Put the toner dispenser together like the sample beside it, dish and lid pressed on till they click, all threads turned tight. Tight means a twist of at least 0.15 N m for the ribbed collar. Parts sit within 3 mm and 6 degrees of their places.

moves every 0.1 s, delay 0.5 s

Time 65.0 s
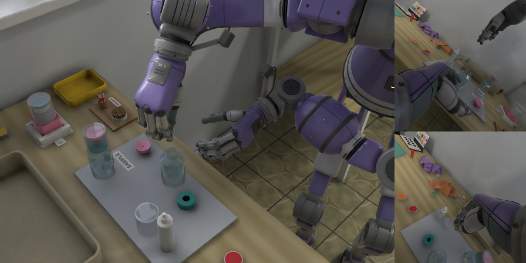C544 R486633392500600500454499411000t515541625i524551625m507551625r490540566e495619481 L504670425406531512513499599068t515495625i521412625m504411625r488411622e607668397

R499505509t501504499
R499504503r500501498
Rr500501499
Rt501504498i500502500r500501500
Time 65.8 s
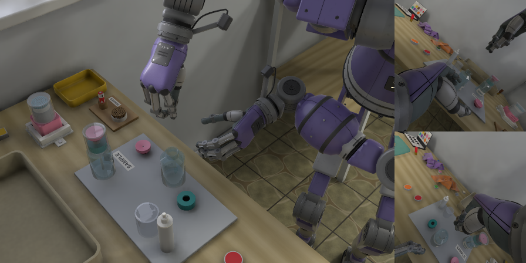C544 R486635405500600500455500411000t514540624i523548625m506550625r490541560e506590501 L504670425406531512512499599068t515495625i521412625m504411625r488411622e607668397

R500506475500490500500t500492500i503515502m500511501r500499503 L513493498e512511503
R499509467500487500500t500486500i502518502m500517501r500499504 L514494498499499500500e513511504
R498511465500487500500t500486500i500515499m500515500e476574453 L511496499e510508503
R498512463500487500500i499510499m500509500r500500502e485569447 L508498500e508507502
R500513456499484501500t501497500i499505499e492553441 L505499500e507506503
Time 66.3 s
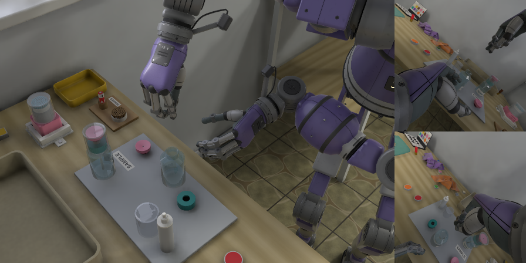C544 R486635403500600500457500410000t514540624i523548625m506550625r490541562e505592499 L505669425406531512513500599068t515495625i521412625m504411625r488411622e608669397

R501516452500482501500e498538441 Le506505504
R501520452500481501500 L501500500
R500522455499481501500
R500521466499485500500 L500500500
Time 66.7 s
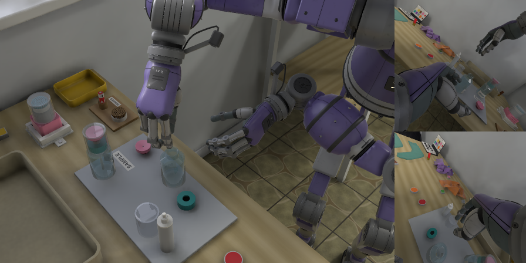C544 R485640388501600500475500403026t514526624i524566626m506567625r490540566e495619481 L510668425406531511512500599068t515495625i521412625m504411625r488411622e612673398

R500518479500490501500
R500513489500494501500
R500508496499497500500
hold
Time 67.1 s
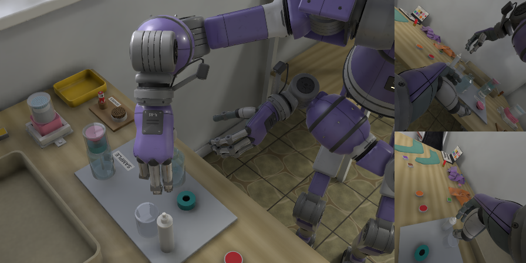C544 R485648368500600500503500400028t515526624i524568625m506568625r490540566e495632457 L511667425406531511512500599068t515495625i521412625m504411625r488411622e614675399

hold
hold
R500501500
R500505500
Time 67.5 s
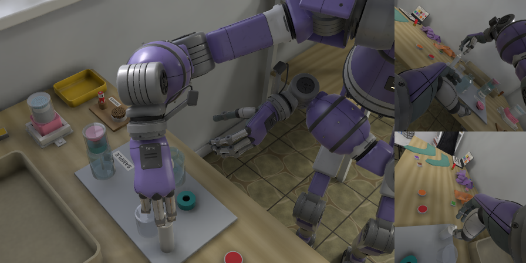C544 R485654362500600500514500401028t515526624i524568625m506568625r490540566e496635451 L511667425406531511512500599068t515495625i521412625m504411625r488411622e614675399

R499510501
R499512501
R500511500t500503500i500497500m500497500
R500509500t500505500i500495500m500495500
R500507500t500505500i500495500m500495500
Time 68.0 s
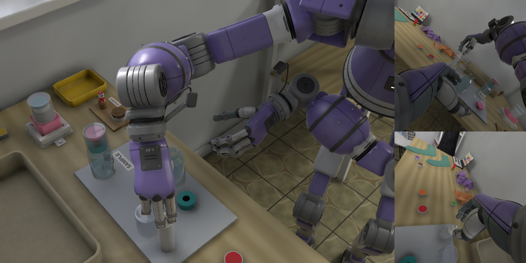C544 R485655362500600500514500401028t515526624i524568625m506568625r490540566e496636451 L511667425406531511512500599068t515495625i521412625m504411625r488411622e614675399

Rt500504500i500495500m500495500
Rt500504500i500495500m500495500
Rt500504500i500495500m500495500
Rt500504500i500495500m500495500
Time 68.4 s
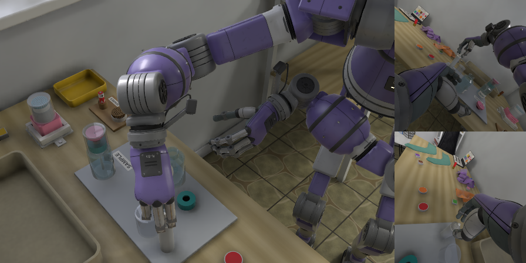C544 R485659362500600500514500401025t515527624i524567625m506567625r490540566e497637452 L511667425406531511512500599068t515495625i521412625m504411625r488411622e614675399

Rt500504500i500494500m500495500
Rt500499500i500494500m500500499
Rt500502499i500498499m500498499
Rt500509497i499498498m500496498r500500499
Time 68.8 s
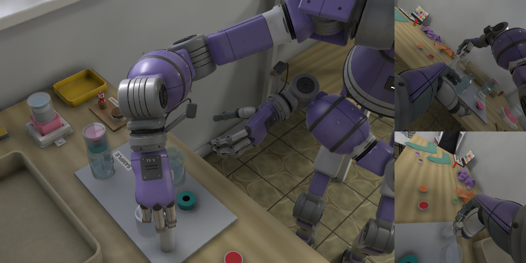C544 R484661362500600500514500401013t515532624i524561626m506560625r490540566e497638453 L511667425406531511512500599068t515495625i521412625m504411625r488411622e614675399

R500498500t501511497r500500497
R500488500t501512497i499497499m500495498
R500475500i499495499r500500497
R500464500m500494497r500500497
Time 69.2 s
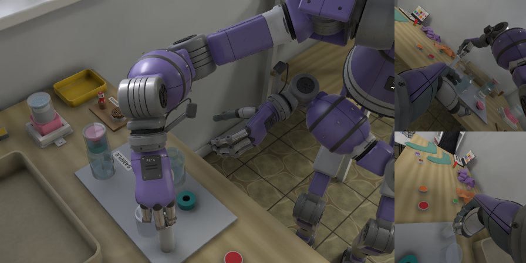C544 R485660362500600500514500401010t515532625i524555626m506558625r490540566e497638453 L511667425406531511512500599068t515495625i521412625m504411625r488411622e614675399

R500458501i499494498
R501462503500498500500t501511497r500500497
R501473507500495500500r500500497
R500481519500491500500t501512496m499494497
